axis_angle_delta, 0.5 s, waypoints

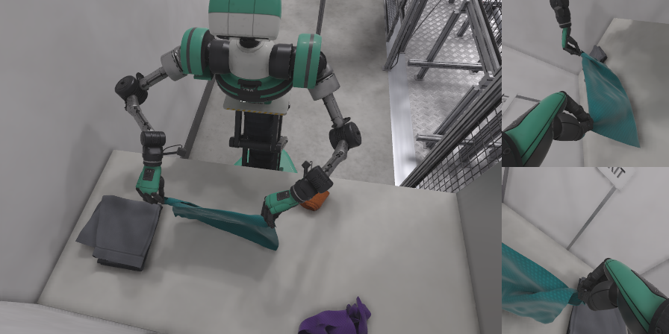R 555 -236 1061, 23 1 -97, 97 1 23, 0, tips 15 40 124, 22 50 126, 3 44 124, -13 47 121, -28 49 109. L 554 161 1061, 42 -9 -90, -12 98 -16, 0, tips 18 -44 124, 22 -51 126, 7 -52 126, -13 -47 122, -28 -49 110. Base. Camera 855 220 1950, -47 -16 -87, -20 98 -8

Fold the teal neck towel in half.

right position: -2.8 0.0 -2.3; rotation: 0.02 1.00 -0.02 3.1; thumb: 0.6 3.8 -2.2; index: -0.3 -2.4 -1.2; middle: 0.2 -0.8 -0.5; ring: 0.0 0.0 0.0; little: 0.0 0.0 0.0
left position: -2.8 0.0 -2.3; rotation: 0.20 0.87 -0.44 0.2; thumb: 0.2 -3.7 -2.1; index: -0.4 2.5 -1.2; middle: -0.3 1.3 -0.7; ring: 0.0 -0.1 0.0; little: 0.0 0.0 0.0
base: 0.0 0.0 0.0
